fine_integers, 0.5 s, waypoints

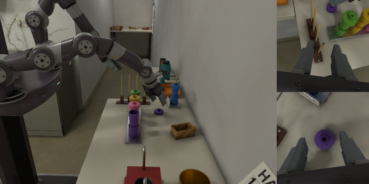R 679 44 78, 35 34 -87, 70 -71 1, 60. L 452 172 206, 63 -24 -74, -35 -94 1, 34. Base. Camera 582 -889 519, -1 92 -39, 100 2 2
67862,4358,7809,-26601,-10897,-6998,6040,45191,17226,20596,27649,-4919,10703,3434,0,0,0

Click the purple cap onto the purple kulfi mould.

68416,4856,5275,-26589,-10933,-6983,3740,45177,17204,20591,27647,-4925,10723,3434,1,4,0
